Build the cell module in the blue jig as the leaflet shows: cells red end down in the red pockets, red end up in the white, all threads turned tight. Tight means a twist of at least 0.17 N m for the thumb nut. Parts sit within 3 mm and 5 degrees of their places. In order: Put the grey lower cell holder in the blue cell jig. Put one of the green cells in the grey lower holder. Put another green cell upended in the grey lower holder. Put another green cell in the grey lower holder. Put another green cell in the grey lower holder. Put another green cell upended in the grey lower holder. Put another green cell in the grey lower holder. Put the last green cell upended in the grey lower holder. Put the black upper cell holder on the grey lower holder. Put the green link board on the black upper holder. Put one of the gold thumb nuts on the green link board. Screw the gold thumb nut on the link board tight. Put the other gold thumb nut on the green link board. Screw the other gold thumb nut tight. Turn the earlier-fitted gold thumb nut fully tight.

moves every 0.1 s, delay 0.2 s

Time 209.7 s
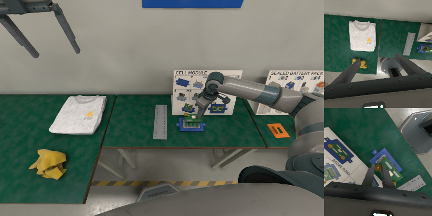C553 R559661362500600501423500436024e632587319 L405561361500600500597500522128e365508286

R500499498500514500500
R500499498499514500500
R500499498499514500500
R500499498500514500500e498500502
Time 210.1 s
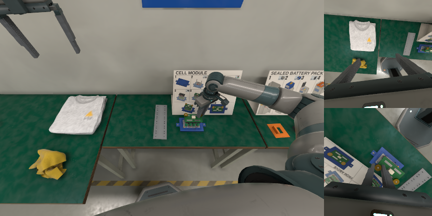C552 R559661362500600501414500448024e632588318 L405561361500600500597500522128e365508286

R500499498500514500500
R500499498500514500500
R500499498500514500500
R500499498500514500500
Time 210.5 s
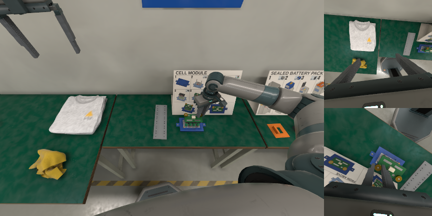C552 R559661362500600501406500465024e632588318 L405561361500600500597500522128e365508286

R500499498500514500500
R500499498500514500500
R500499498499513500500
R500499498499514500500
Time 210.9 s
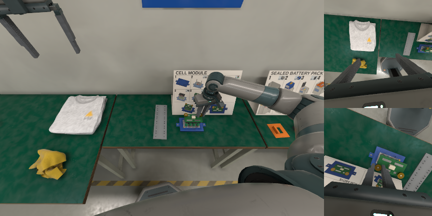C552 R559661362500600501402500479024e632589318 L405561361500600500597500522128e365508286

R500499498500514500500
R500499498500514500500
R500499498500514500500
R500499498500514500500
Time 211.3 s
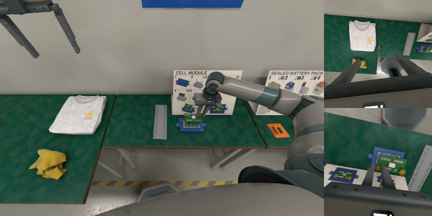C552 R559661362500600500400500497024e632590318 L405561361500600500597500522128e365508286

R499499498500514500500
R499499499500514500500
R499499499500514500500
R500499499500514500500
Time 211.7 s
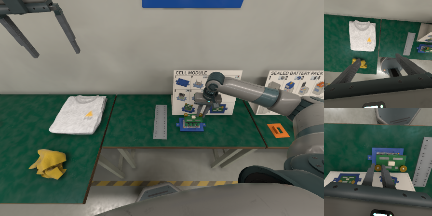C552 R559661362500600500401500512024e632591317 L405561361500600500597500522128e365508286

R500499499500515500500
R500499499500523500500
R500499499500530500500
R500499499500524500500
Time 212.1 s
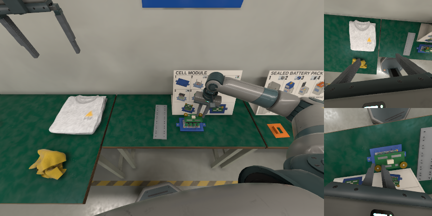C552 R559661362500600500405500532024e632592317 L405561361500600500597500522128e365508286

hold
hold
hold
hold
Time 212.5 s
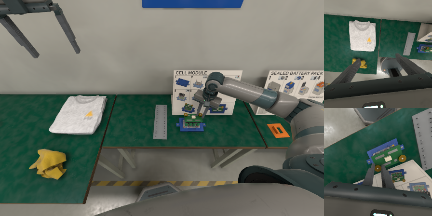C552 R559661362500600500416500554022e631593317 L405561361500600500597500522128e365508286

R500499499500501500516
hold
hold
hold
hold
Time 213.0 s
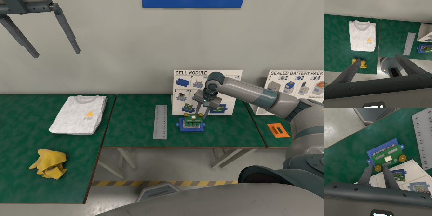C552 R559661362500600500416500554038e631593317 L405561361500600500597500522128e365508287

hold
R500488499
R501475498e501488506
R507459496
R514451490
R526450484
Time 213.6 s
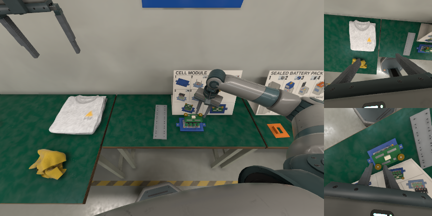C552 R559658362500600500416500554038e632592317 L405561361500600500597500522128e365508286

R536454478
R542459475
R541464475
R534471479
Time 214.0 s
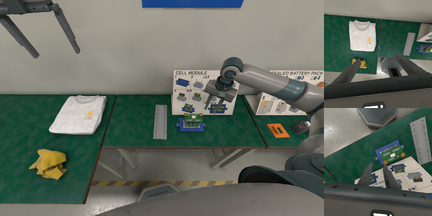C552 R567641357500600501416499554038e640581313 L405561361500600500597500522128e365508286

R524478484
R513487491
hold
hold
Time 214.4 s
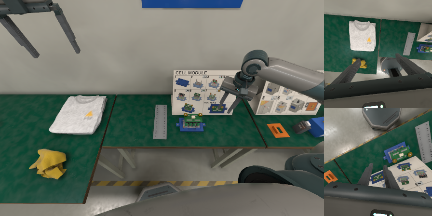C552 R579630350499600501416499554038e650569303 L405561361500600500597500522128e365508287

R500499499
hold
hold
hold
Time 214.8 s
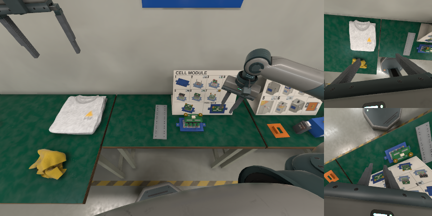C552 R581629349500600500416500554038e651568301 L405561361500600500597500522128e365508287

hold
hold
hold
hold
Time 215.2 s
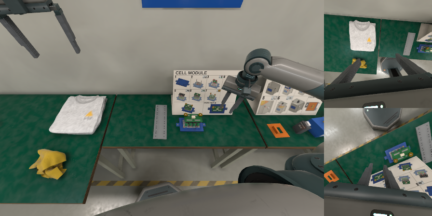C552 R581629350500600500416500554038e651568301 L405561361500600500597500522128e365508287

hold
hold
hold
hold
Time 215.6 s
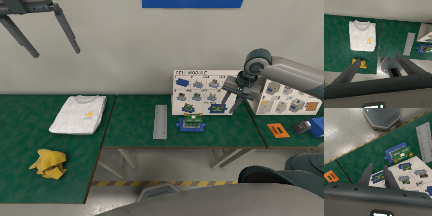C552 R581629349500600500416500554038e651568301 L405561361500600500597500522128e365508287

done
